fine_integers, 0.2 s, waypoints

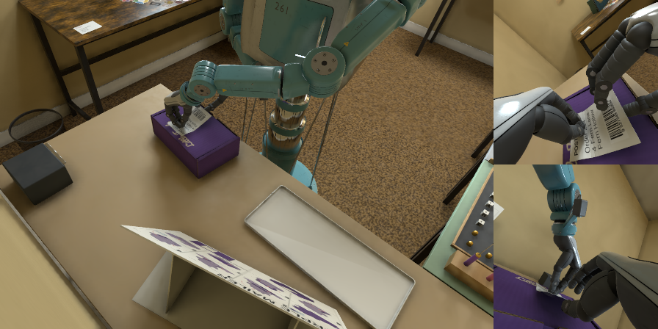R 351 -150 116, 75 -23 -61, 47 -45 75, 21, tips 14 26 124, 21 62 125, 4 63 125. L 426 -167 92, -1 5 -100, -9 99 5, 0, tips 13 -45 123, 20 -50 124, 5 -48 124. Base. Camera 976 357 790, -58 -30 -76, -54 84 8
35142,-14995,11612,20969,11089,8179,2126,1450,2635,12401,2069,6239,12505,436,6282,12492,42632,-16741,9236,1382,-31334,-762,0,1330,-4463,12346,1960,-5018,12410,474,-4799,12392,0,0,0

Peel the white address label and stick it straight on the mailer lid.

34770,-14812,11610,21006,11112,8180,2253,1568,2651,12408,2066,6249,12504,439,6292,12489,42672,-16607,8146,1396,-31335,-811,0,1854,-7229,10926,1974,-3409,11614,490,-4131,12018,1,4,2
